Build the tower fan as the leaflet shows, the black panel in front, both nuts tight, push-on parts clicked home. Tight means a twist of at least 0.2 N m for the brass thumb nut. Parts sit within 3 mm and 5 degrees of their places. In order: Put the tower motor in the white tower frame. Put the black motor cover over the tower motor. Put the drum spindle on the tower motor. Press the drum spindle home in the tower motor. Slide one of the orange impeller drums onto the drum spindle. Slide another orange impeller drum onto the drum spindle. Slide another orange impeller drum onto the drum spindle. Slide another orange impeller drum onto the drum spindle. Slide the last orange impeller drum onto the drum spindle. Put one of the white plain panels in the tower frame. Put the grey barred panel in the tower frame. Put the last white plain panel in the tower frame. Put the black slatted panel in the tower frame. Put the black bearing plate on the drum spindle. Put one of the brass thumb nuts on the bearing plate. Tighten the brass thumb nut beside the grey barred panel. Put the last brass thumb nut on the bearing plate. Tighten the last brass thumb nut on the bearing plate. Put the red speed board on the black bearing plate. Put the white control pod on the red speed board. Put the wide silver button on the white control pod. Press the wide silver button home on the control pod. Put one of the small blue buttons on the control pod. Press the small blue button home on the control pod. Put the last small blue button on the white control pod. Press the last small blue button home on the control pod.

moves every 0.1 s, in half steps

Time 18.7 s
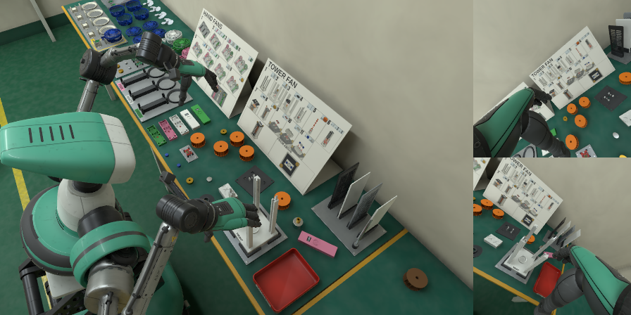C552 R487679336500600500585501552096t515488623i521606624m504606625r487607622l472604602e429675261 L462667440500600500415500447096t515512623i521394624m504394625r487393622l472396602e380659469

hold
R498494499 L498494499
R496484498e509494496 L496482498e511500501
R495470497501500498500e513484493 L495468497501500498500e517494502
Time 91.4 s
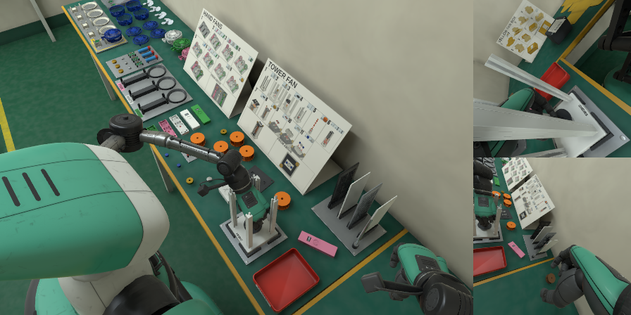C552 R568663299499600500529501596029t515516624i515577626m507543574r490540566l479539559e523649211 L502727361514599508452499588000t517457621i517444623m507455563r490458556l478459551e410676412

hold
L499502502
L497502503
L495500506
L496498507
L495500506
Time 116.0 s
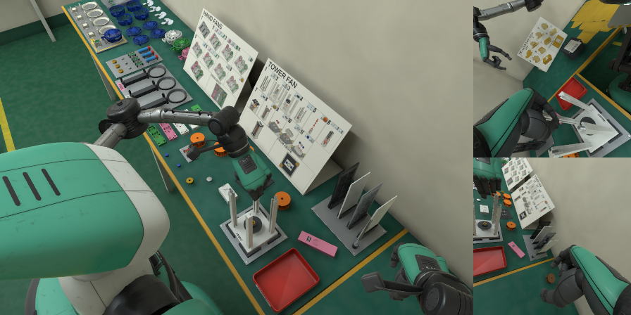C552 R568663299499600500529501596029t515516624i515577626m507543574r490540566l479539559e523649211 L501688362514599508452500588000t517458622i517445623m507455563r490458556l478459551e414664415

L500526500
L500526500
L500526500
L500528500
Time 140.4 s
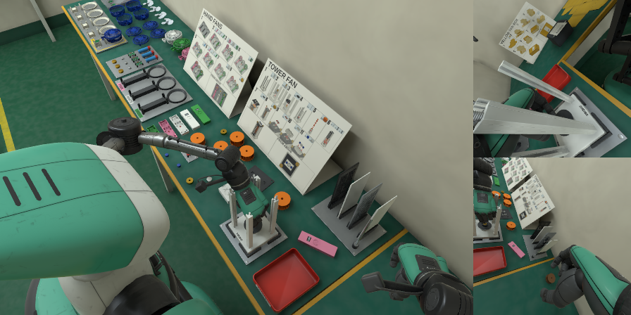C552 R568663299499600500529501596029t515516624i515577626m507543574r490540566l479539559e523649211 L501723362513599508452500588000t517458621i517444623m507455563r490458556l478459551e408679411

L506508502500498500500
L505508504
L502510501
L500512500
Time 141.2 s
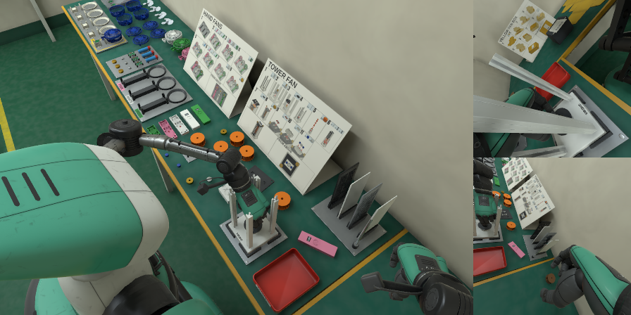C552 R568663299499600500529501596029t515516624i515577626m507543574r490540566l479539559e523649211 L502726362513599508452500588000t517458621i517444623m507455563r490458556l478459551e409680411

hold
hold
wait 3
L502500501t499499500
L503500503
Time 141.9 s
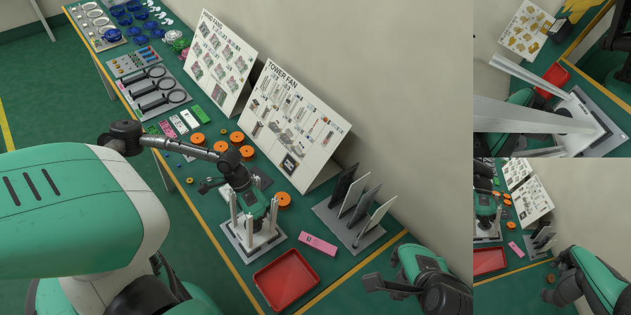C552 R568663299499600500529501596029t515516624i515577626m507543574r490540566l479539559e523649211 L502726362513599508452500588000t517458621i517444623m507455563r490458556l478459551e409680411

L500502503
L497502503
L496500502
Lt501500500
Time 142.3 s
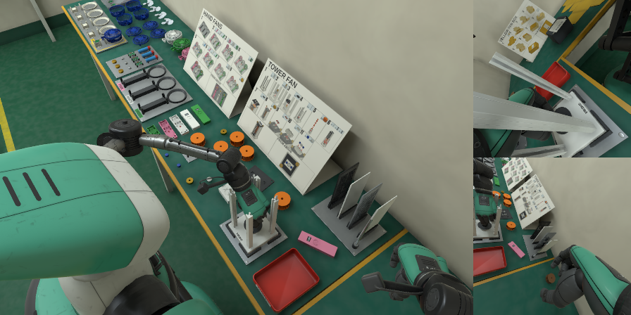C552 R568663299499600500529501596029t515516624i515577626m507543574r490540566l479539559e523649211 L502726363513599508452500588000t516457621i517444623m507455563r490458556l478459551e408680411

L496500499t501500500
L497502497
L498502496
L500500494
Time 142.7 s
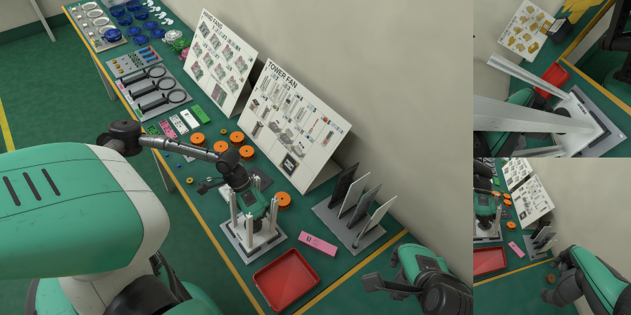C552 R568663299499600500529501596029t515516624i515577626m507543574r490540566l479539559e523649211 L501727362513599508452500588000t517458622i517444623m507455563r490458556l478459551e408680411

L501500496
L503502497
L503502497
L504502498
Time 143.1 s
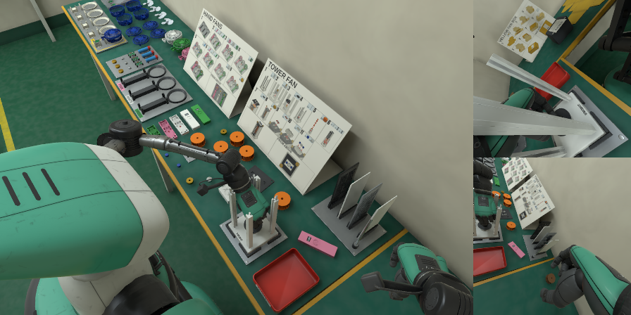C552 R568663299499600500529501596029t515516624i515577626m507543574r490540566l479539559e523649211 L501727362513599508452500588000t517460622i517445623m507455563r490458556l478459551e409680411

L506502500
L504500501
L503502503t499497499
L502502504t498497499
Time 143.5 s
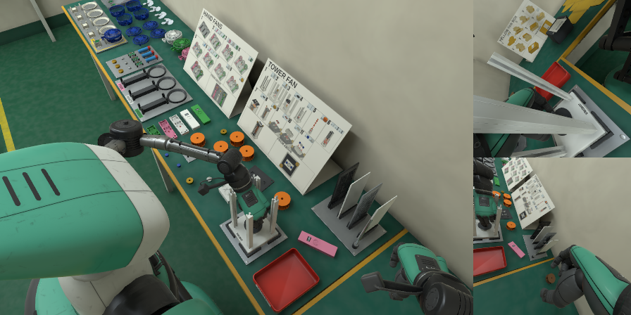C552 R568663299499600500529501596029t515516624i515577626m507543574r490540566l479539559e523649211 L502727362513599508452500588000t518459622i517445623m507455563r490458556l478459551e409680410

L500500503t497497499
L497500500t497498499
Lt499498499
Lt501499499
hold
Lt502499500
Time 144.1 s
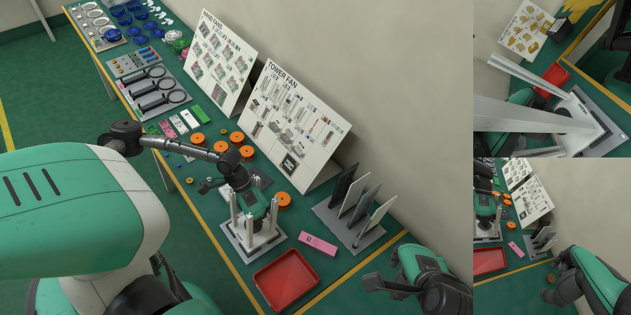C552 R568663299499600500529501596029t515516624i515577626m507543574r490540566l479539559e523649211 L502727362513599508452500588000t516458622i517445623m507455563r490458556l478459551e409680411

hold
L500502500
hold
L498504499
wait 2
L500502500
L502500501t502499499
L501500498
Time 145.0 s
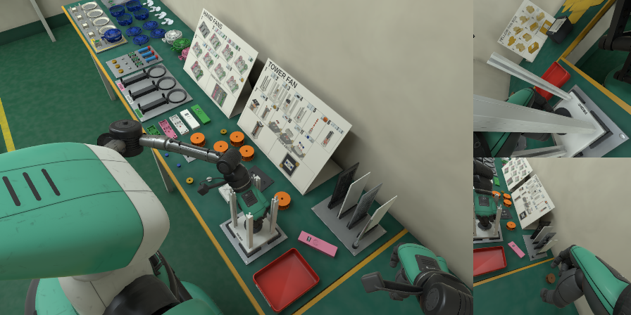C552 R568663299499600500529501596029t515516624i515577626m507543574r490540566l479539559e523649211 L502727362513599508452500588000t517458622i517445623m507455563r490458556l478459551e409680411

L498498499
L497498497
L497500497
L498502499t500498500
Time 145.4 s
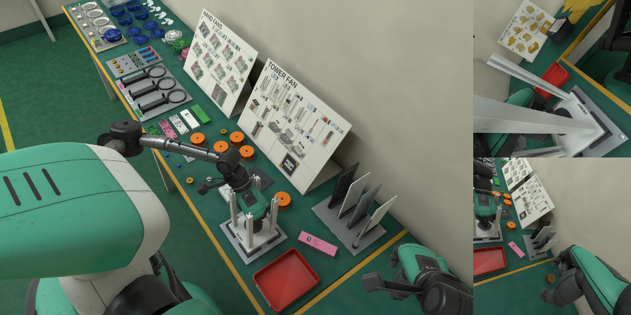C552 R568663299499600500529501596029t515516624i515577626m507543574r490540566l479539559e523649211 L501727362513599508452500588000t517459621i517445623m507455563r490458556l478459551e408680411

L500504500
L500504500
Lt499498499
hold
L502500501
L502500504
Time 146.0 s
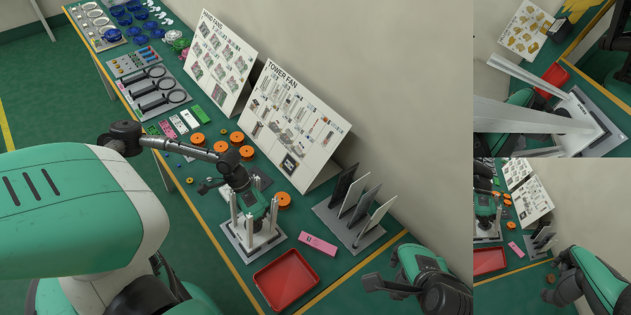C552 R568663299499600500529501596029t515516624i515577626m507543574r490540566l479539559e523649211 L501727362513599508452500588000t516459621i517445623m507455563r490458556l478459551e408680411

hold
L503498503t500499500
Lt501499500
L500502503
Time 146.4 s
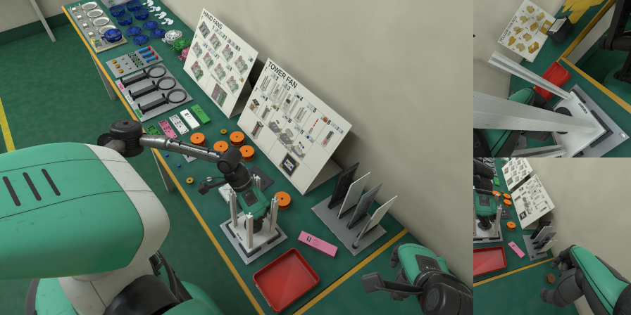C552 R568663299499600500529501596029t515516624i515577626m507543574r490540566l479539559e523649211 L502727363513599508452500588000t517458621i517445623m507455563r490458556l478459551e409680410

L499504502
L499504502
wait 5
L500502497
L501500498
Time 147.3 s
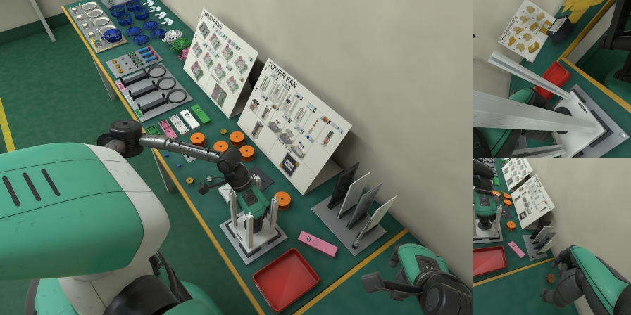C552 R568663299499600500529501596029t515516624i515577626m507543574r490540566l479539559e523649211 L502727363514599508452500588000t517458621i517445623m507455563r490458556l478459551e409680410

L500500500
L500496500
L501494496
L501498496
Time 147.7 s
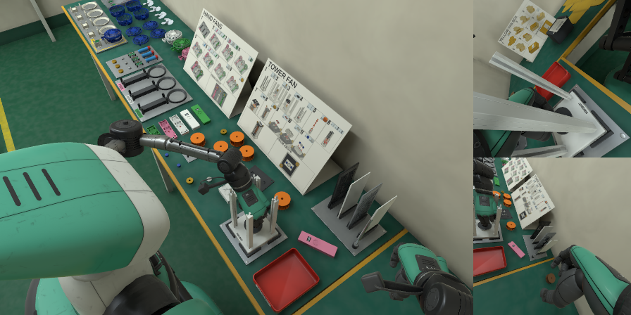C552 R568663299499600500529501596029t515516624i515577626m507543574r490540566l479539559e523649211 L502726363513599508452500588000t517459622i517445623m507455563r490458556l478459551e409680410

L500502497
L500506497
Lt500498499
hold
L500504500
hold
Lt501498500
hold
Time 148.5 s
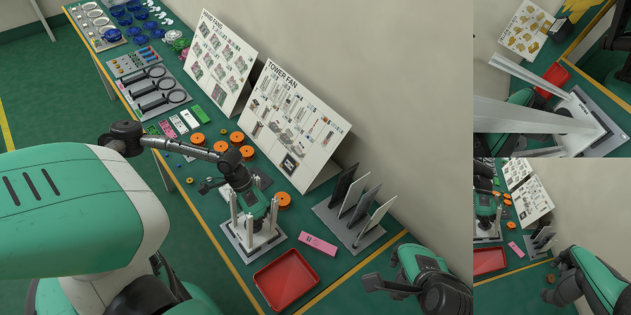C552 R568663299499600500529501596029t515516624i515577626m507543574r490540566l479539559e523649211 L502726362513599508452500588000t516459621i517445623m507455563r490458556l478459551e409680410

hold
L501502498
L500500497
L500502497t501498499
hold
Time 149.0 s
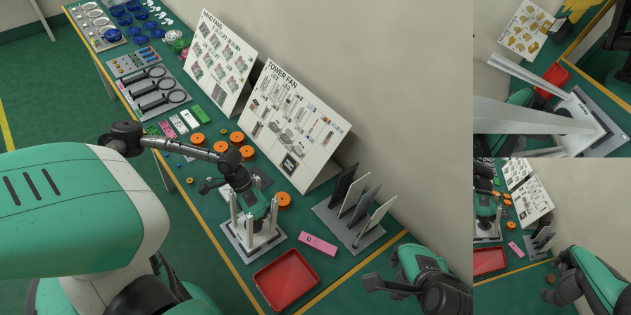C552 R568663299499600500529501596029t515516624i515577626m507543574r490540566l479539559e523649211 L502727362513599508452500588000t517460622i517445623m507455563r490458556l478459551e409680410

L500504500
hold
hold
Lt500498499
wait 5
L500504500t501498500
hold
hold
L498502499
L498500499
hold
L500502500
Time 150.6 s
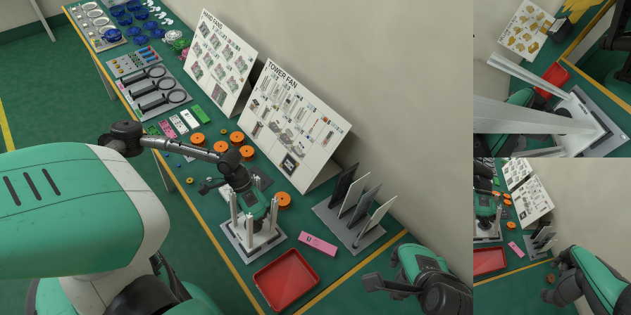C552 R568663299499600500529501596029t515516624i515577626m507543574r490540566l479539559e523649211 L502727362513599508452500588000t516459622i517445623m507455563r490458556l478459551e409680410

Lt502498499
L500504500
hold
L500506497
L498506499
L500504500
hold
Lt503499500
hold
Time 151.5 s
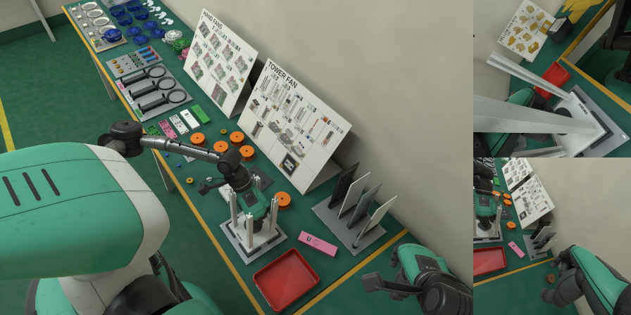C552 R568663299499600500529501596029t515516624i515577626m507543574r490540566l479539559e523649211 L502727362514599508452500588000t517459621i517445623m507455563r490458556l478459551e409681410

L497500497
L495500496
L495500496t501498500
L496498499
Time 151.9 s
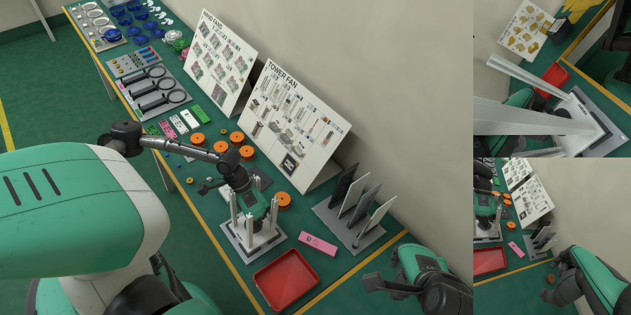C552 R568663299499600500529501596029t515516624i515577626m507543574r490540566l479539559e523649211 L501727362513599508452500588000t516460622i517445623m507455563r490458556l478459551e409681410

L497498500t500498499
hold
L502500501
L502502501
L500504500
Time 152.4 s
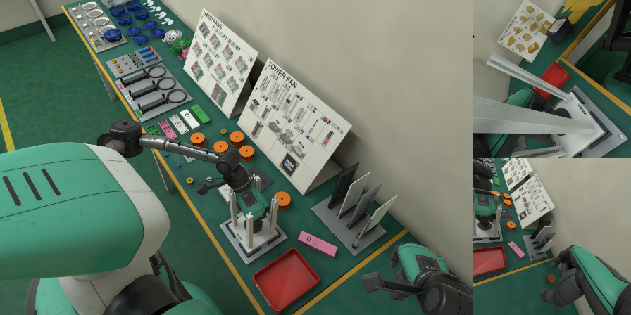C552 R568663299499600500529501596029t515516624i515577626m507543574r490540566l479539559e523649211 L501727362513599508452500588000t517459621i517445623m507455563r490458556l478459551e408681410

L500504500
L500506500
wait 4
L499504502
hold
hold
L499502502
L497498503
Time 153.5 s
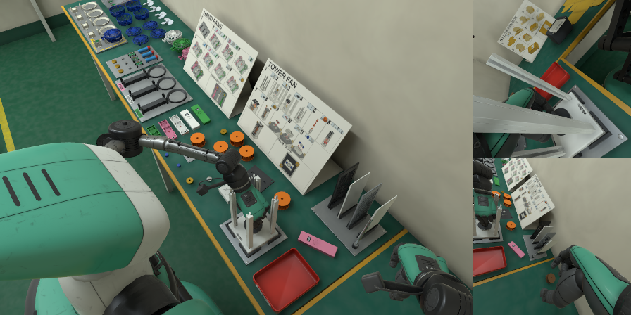C552 R568663299499600500529501596029t515516624i515577626m507543574r490540566l479539559e523649211 L501727362513599508452500588000t516459621i517445623m507455563r490458556l478459551e408681410

L499500504
L502498504
L502498504
hold
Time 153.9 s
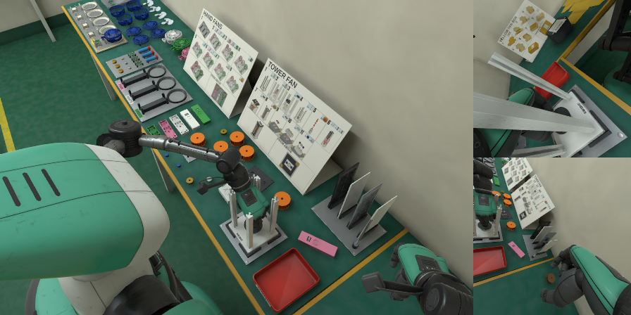C552 R568663299499600500529501596029t515516624i515577626m507543574r490540566l479539559e523649211 L501726363513599508452500588000t517458621i517444623m507455563r490458556l478459551e408680411

L500502503
L499504502
L499506502
hold
L499504502i500501500
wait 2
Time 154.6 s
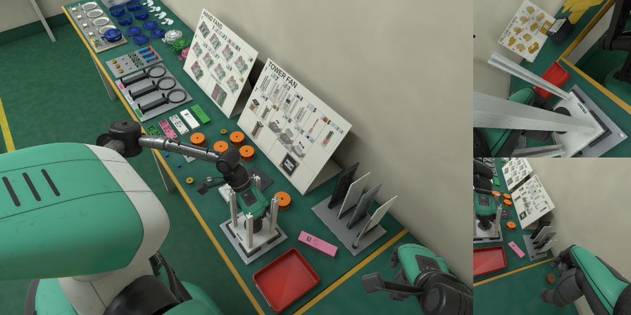C552 R568663299499600500529501596029t515516624i515577626m507543574r490540566l479539559e523649211 L501727363514599508452500588000t517458621i516444623m507455563r490458556l478459551e408681410

hold
hold
hold
hold
hold
hold
hold
hold
hold
hold
hold
hold
hold
hold
hold
hold
hold
hold
Li500501500
Li500501500
Li500501500
Li500500499
Li500500499
L499502502i500501500
L499502502i500501501
L499504502
hold
hold
hold
L499504502
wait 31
L500492500
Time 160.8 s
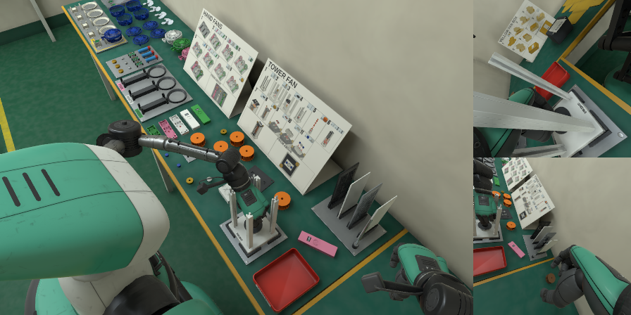C552 R568663299499600500529501596029t515516624i515577626m507543574r490540566l479539559e523649211 L501726363514599508452500588000t517458621i516444623m507455562r490458556l478459551e408681411

L500484500
L501480498500502500500
L503484497
hold
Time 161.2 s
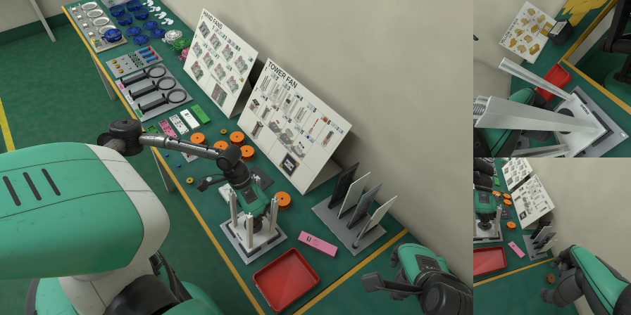C552 R568663299499600500529501596029t515516624i515577626m507543574r490540566l479539559e523649211 L502723363513599508452500588000t517458621i516444624m507455562r490458556l478459551e409679411

L500496500
hold
hold
L498500499
hold
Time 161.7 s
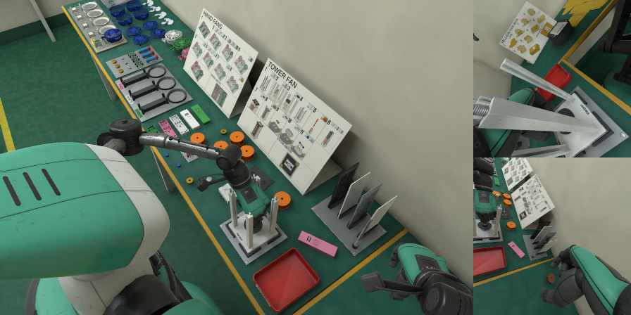C552 R568663299499600500529501596029t515516624i515577626m507543574r490540566l479539559e523649211 L502723363513599508452500588000t517458621i516444624m507455562r490458556l478459551e409679411

R500500503500502500500t500503500i500497500 L500494500t499513504i499492502m500501508r500502507l501502506
R504508517500514500500t500509500i500491500 L500468500t499518504i499486502
R508516533500528500500t500503500i500497500 L500438500t499517502i499486501
R509520542501534498500t500511498i501490498m500500499r500500499l500500499 L500416500r500500502
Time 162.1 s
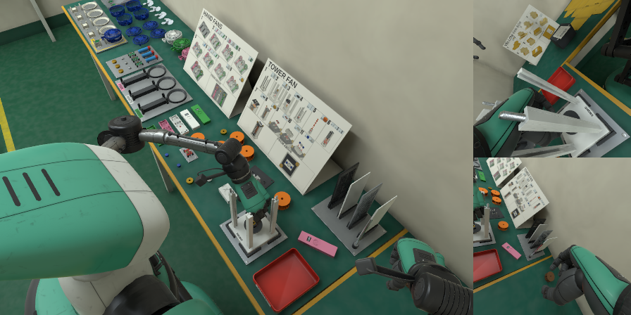C552 R570666304499600500542501591020t515522624i515571626m507543574r490540566l479539559e525652214 L502714363514599508452500588018t515476624i515430625m507456570r490460563l479461557e409677412

R511518543501536498500t500503500i500495500m499500500r499500500l501500500 L500404500m500500502r500500502l500500502
R510516540500536497500t500503500 L498400499m499500504
R509518539500534497500t500501501m500500501r500500501l500500501 L498402499r500500502l500500502e519456508
R509518539501534498500t501508499i501491498m500500499r500500499l500500499 L498402499m500500502
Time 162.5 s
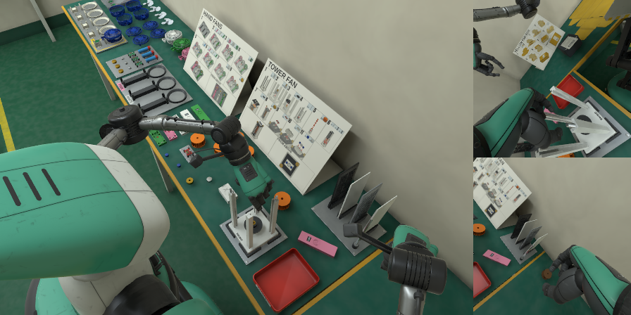C552 R572670313500600500564500577013t515527624i515566626m506543574r490540566l479539560e530658221 L501693363514599508452500588021t515478624i515427625m506457574r491460565l479461559e413669414

R509518539501536498500t500501500i500499500m500500501r500501500l500499500 L497402503
R509516539500536497500l501500500 L486412522499492502500
R509516539500534497500r500500501l500500501 L470426545497482503500
R509516539501534498500 L454440566496474502500
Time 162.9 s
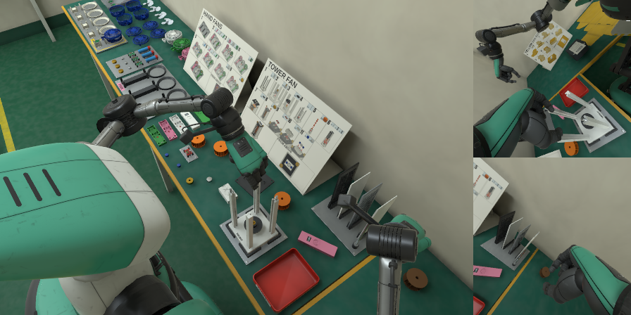C552 R574674321501600500582499557012t515528624i515566626m506543575r490540566l479539560e535663231 L497675369512599508445500583021t515478624i515427625m506457574r491460565l479461559e412661415

R507516538501534498500 L447450578496470502500
R507518538500534497500 L443462583495468503500e420478511
R509518539500536497500 L442472584495468506500e417480505
R509518539501536498500 L442482587496468505500e415484498
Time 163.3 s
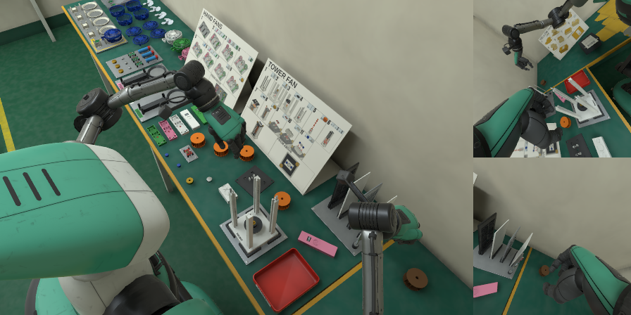C552 R576677329503600500594497534012t515528624i515566626m506543575r490540566l478539560e538667243 L485667387508599507427501568021t515478624i515427625m506457574r491460565l479461559e395657418

R509516539501534498500 L443488588496468505500
R509518539500534497500 L440492589495468503500
R509518539500536497500 L440492589495468503500
R509518539500536497500 L440494589496468505500
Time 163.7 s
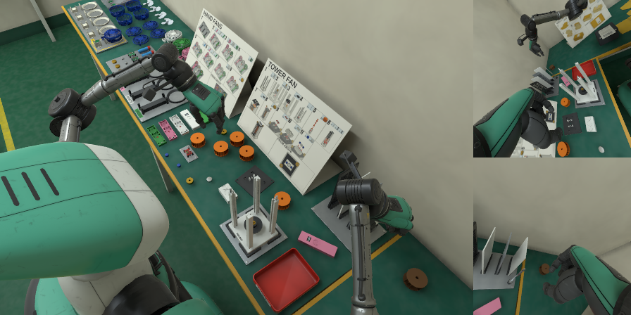C552 R578681338504600500600496508012t515528624i515566626m506543575r490540566l478539560e539669257 L472665406504600504412502548021t515478624i515427625m506457574r491460565l479461559e377655415

R510518540501534498500 L442494590496468505500
R510522540501534498500 L440494589496468505500
R510524540500532500500 L442494587497470503500
R505534531498524499500 L444494584497470503500
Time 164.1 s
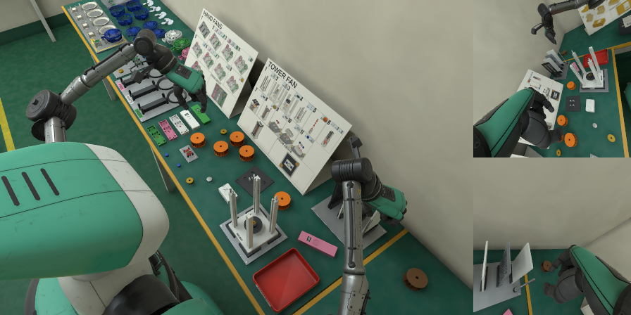C552 R580686346504600499599496484012t515528624i515566626m506543575r490540566l478539560e539670271 L459664425501600502404501526021t515478624i515427625m506457574r491460565l479461559e365652411

R503540518500514497500 L449494575497472503500
R502528507501506498500 L461494556497480503500
L476496535499488502500
R500500497500500500500 L489498517499494502500
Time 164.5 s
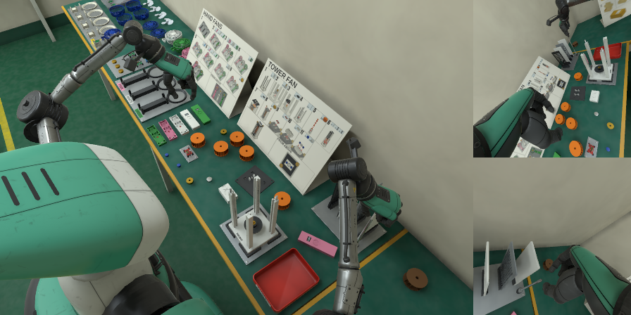C552 R581691348505600499598495479012t515528624i515566626m506543575r490540566l478539560e538672274 L452663436500600500401500513021t515478624i515427625m506457574r491460565l479461559e361650409

hold
hold
hold
R502514501
R502530501
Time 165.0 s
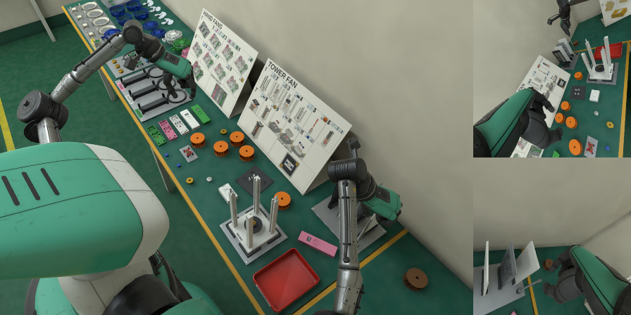C552 R581692348505600499598495479012t515528624i515566626m506543575r490540566l478539560e537672274 L451663436499600500401499513021t515478624i515427625m506457574r491460565l479461559e361650409

R502534501
R501530498e501506493
R501528498
R500524500
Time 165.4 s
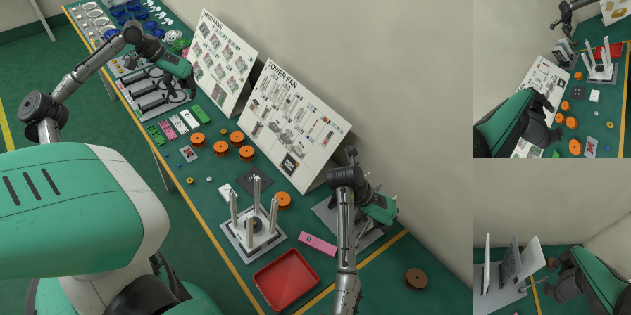C552 R581699348505600499598495479012t515528624i515566626m506543575r490540566l478539560e537674272 L451664436499600500401499513021t515478624i515427625m506457574r491460565l479461559e361650409

R497516500
hold
hold
hold
R500498503t500505500i500494500
